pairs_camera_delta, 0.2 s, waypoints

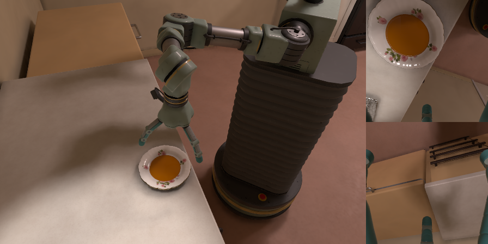R 68 -543 1026, -1 70 71, -45 63 -63, 142, tips 0 -82 147, 71 41 147, -71 41 147. L -20 51 739, -2 70 71, 33 -67 67, 142, tips 0 98 136, 85 -49 137, -84 -49 136. Camera 1586, 1 -70 -71

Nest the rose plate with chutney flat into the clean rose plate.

R: position x=+0 y=+0 z=+0 | L: position x=+14 y=-20 z=-5 rotation rx=+0.3 ry=+0.2 rz=-0.2 thumb thumb_x=+0 thumb_y=+0 thumb_z=+0 index index_x=+1 index_y=+0 index_z=-1 middle middle_x=+0 middle_y=+0 middle_z=+0
